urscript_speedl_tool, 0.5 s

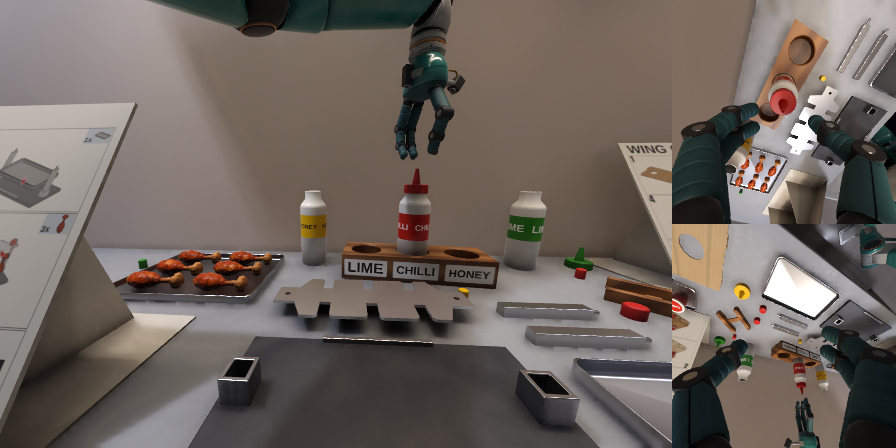R 421 -59 76, -23 89 39, -88 -1 -48, 82, tips 0 -50 145, 12 49 147, -12 49 147. L 156 -59 434, 0 100 0, 27 0 -96, 54, tips 0 36 145, 12 -35 147, -12 -35 147. Base. Head 37 11. Camera 189, 0 19 98, 100 0 0

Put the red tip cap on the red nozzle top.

speedl(in_tool([0.000, 0.000, 0.000, 0.00, 0.00, 0.00]), a=5) # right
rq_move(87) # right
set_thumb([0.000, 0.000, 0.000]) # right
set_index([0.000, 0.000, 0.000]) # right
set_middle([0.000, 0.000, 0.000]) # right
speedl(in_tool([0.000, 0.000, 0.000, 0.00, 0.00, 0.00]), a=5) # left
rq_move(146) # left
set_thumb([0.000, 0.000, 0.000]) # left
set_index([0.000, 0.000, 0.000]) # left
set_middle([0.000, 0.000, 0.000]) # left
set_base([0.031, -0.047, -0.004])
set_head([0.00, 0.00])
